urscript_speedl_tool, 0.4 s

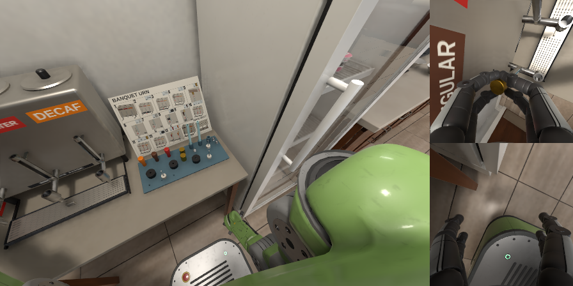R 130 1082 198, 15 99 4, 79 -9 -61, 126, tips 18 -74 147, 18 74 147, -18 74 147, -18 -74 147. L -735 359 180, -22 89 39, 62 44 -66, 0, tips 19 2 144, 18 -8 145, -18 -10 146, -18 13 147. Base. Head -26 50. Camera 1405, 0 77 64, 100 0 0

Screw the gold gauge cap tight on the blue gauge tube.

speedl(in_tool([0.000, 0.000, 0.000, 0.00, 0.00, 0.00]), a=5) # right
rq_move(0) # right
set_thumb([0.000, 0.000, 0.000]) # right
set_index([0.000, 0.000, 0.000]) # right
set_middle([0.000, 0.000, 0.000]) # right
set_ring([0.000, 0.000, 0.000]) # right
speedl(in_tool([-0.001, -0.002, 0.001, 0.02, 0.00, 2.06]), a=5) # left
rq_move(255) # left
set_thumb([0.000, -0.002, 0.000]) # left
set_index([0.000, -0.002, 0.002]) # left
set_middle([0.000, -0.002, 0.001]) # left
set_ring([0.000, 0.002, 0.004]) # left
set_base([0.000, 0.000, 0.000])
set_head([0.00, 0.00])
